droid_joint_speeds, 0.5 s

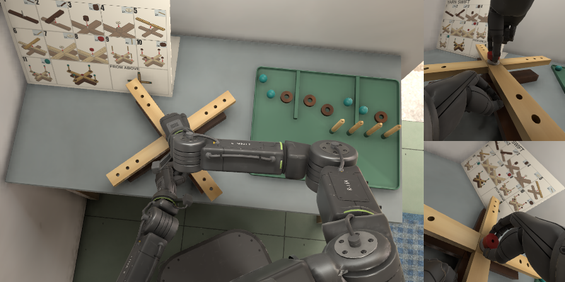R joints 32 26 -67 99 4 -72 69, 485 -54 98, 3 1 -100, 100 0 3, 25, tips 13 20 104, 19 58 105, 5 57 105, -9 36 47, -18 35 43. L joints -1 13 -47 90 -20 -28 92, 403 -52 33, 15 -68 -71, -98 -20 0, 0, tips 15 -33 104, 14 -44 104, 6 -37 61, -8 -34 55, -18 -33 49. Torso joints 856. Base. Camera 187 -37 1130, 23 -10 -97, -40 -92 0

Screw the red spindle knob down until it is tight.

[0.27, 0.28, -0.26, -0.03, 0.66, 0.76, -0.89, 0.61, -0.002, -0.022, 0.002, 0.002, 0.014, 0.002, 0.000, 0.015, 0.002, 0.000, 0.000, 0.000, 0.000, 0.000, 0.000, 0.00, 0.00, 0.00, 0.00, 0.00, 0.00, 0.00, 1.00, 0.000, 0.000, 0.000, 0.000, 0.000, 0.000, 0.000, 0.000, 0.000, 0.000, 0.000, 0.000, 0.000, 0.000, 0.000, 0.000, 0.000, 0.000, 0.000]
